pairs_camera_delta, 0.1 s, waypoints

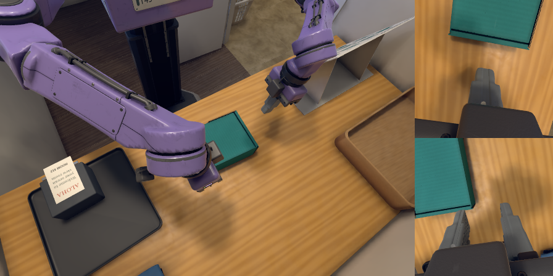R 1 70 489, 21 28 94, 45 82 -35, 40. L 176 -87 647, -25 49 83, -45 -82 35, 0. Base. Camera 713, 7 -42 -90

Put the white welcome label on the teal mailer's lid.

R: position x=-11 y=-3 z=+17 rotation rx=+6.5 ry=+4.3 rz=+4.8 | L: position x=+0 y=+0 z=+0 rotation rx=-0.1 ry=-0.3 rz=+0.2 | base forward=+0 left=+0 turn_left=+0.0
